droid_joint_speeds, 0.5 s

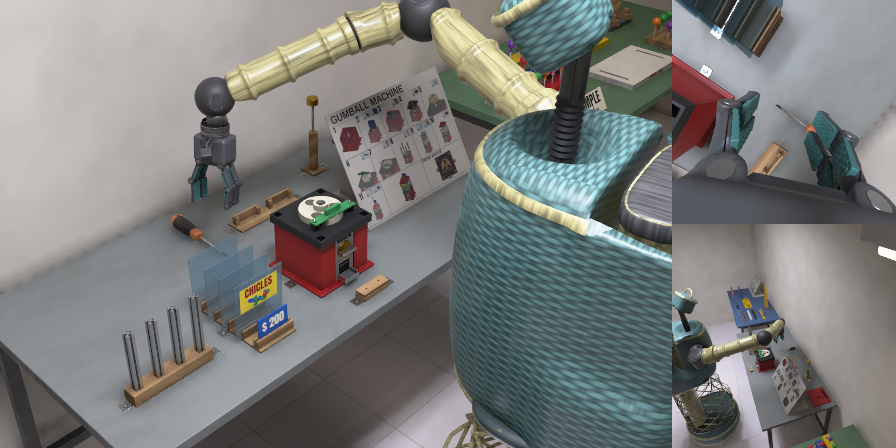R joints 109 24 60 84 -61 -65 -52, 836 -28 171, -4 16 -99, 98 19 -1, 70. Torso joints 596. Base. Camera -347 1159 1191, 48 -68 -55, -81 -58 0

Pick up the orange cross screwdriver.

[-0.40, -0.22, 0.22, -0.77, 0.04, -0.47, -1.87, 0.37, 0.000, 0.000, 0.000, 0.000]
